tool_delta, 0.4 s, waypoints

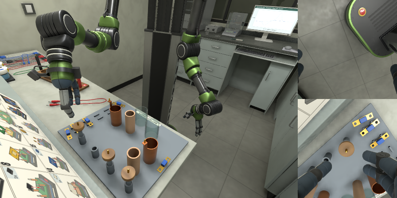R -229 307 390, 0 100 1, -24 -1 97, 46, tips 0 -32 145, 12 31 147, -12 31 146. L 309 663 712, -5 99 14, -41 -15 90, 126, tips 0 75 145, 12 -74 147, -12 -74 147. Base. Camera 1337, 3 56 83, 100 -6 0

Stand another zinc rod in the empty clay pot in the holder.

R498495558501500499501t500500500i500500500m500500500 L500500500 B500500500
